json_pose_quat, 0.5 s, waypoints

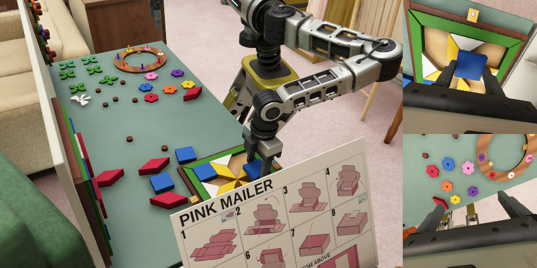R 359 -180 251, 0 0 -100, 0 -100 0, 110. L 199 490 75, 0 -1 -100, -21 98 -1, 55. Base. Camera 516 1053 731, -20 -73 -65, -96 26 0
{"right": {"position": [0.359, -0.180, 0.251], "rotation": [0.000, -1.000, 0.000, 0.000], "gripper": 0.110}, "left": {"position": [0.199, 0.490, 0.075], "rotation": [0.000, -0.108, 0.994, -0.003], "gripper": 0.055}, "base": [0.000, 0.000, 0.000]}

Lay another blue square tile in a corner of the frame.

{"right": {"position": [0.360, -0.180, 0.251]}, "left": {"position": [0.167, 0.538, 0.063], "rotation": [0.002, -0.103, 0.995, 0.001], "gripper": 0.045}}
